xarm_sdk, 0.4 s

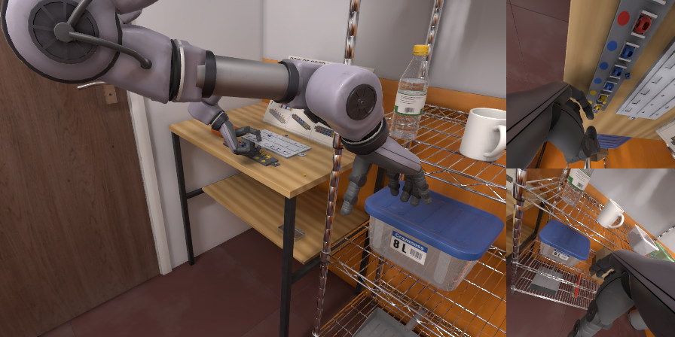R 167 -270 969, 0 0 -100, 100 0 0, 96, tips 15 -12 123, 26 105 124, 5 106 125, -16 106 122, -40 102 103. L 210 259 866, 89 -45 -7, 19 23 95, 3, tips 16 -34 108, 22 -60 110, 5 -43 74, -11 -40 66, -27 -38 59. Base. Camera -213 -615 1273, 36 81 -45, 91 -41 -1
right.set_servo_cartesian([166.9, -270.3, 969.2, -180.0, 0.0, 90.0])
right.set_gripper_position(850)
right.move_thumb(15.0, -12.1, 123.1)
right.move_index(25.9, 105.4, 124.4)
right.move_middle(5.0, 106.4, 125.3)
right.move_ring(-16.1, 106.2, 121.7)
right.move_little(-39.7, 102.0, 103.2)
left.set_servo_cartesian([210.3, 259.1, 865.6, 94.3, 17.0, 64.6])
left.set_gripper_position(25)
left.move_thumb(15.6, -33.7, 108.5)
left.move_index(22.0, -59.7, 109.9)
left.move_middle(5.0, -43.4, 74.0)
left.move_ring(-11.3, -40.2, 65.8)
left.move_little(-27.1, -37.7, 59.5)
base.move(0.0, 0.0, 0.0)

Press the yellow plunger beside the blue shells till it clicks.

right.set_servo_cartesian([166.7, -270.6, 968.9, -180.0, 0.0, 90.0])
right.move_ring(-16.1, 106.2, 121.8)
left.set_servo_cartesian([206.0, 256.8, 865.8, 99.6, -5.0, 46.3])
left.set_gripper_position(28)
left.move_thumb(15.6, -33.8, 108.5)
left.move_index(22.4, -60.0, 109.9)
left.move_middle(5.0, -43.4, 73.3)
left.move_ring(-11.4, -40.3, 65.5)
left.move_little(-27.3, -37.6, 58.9)
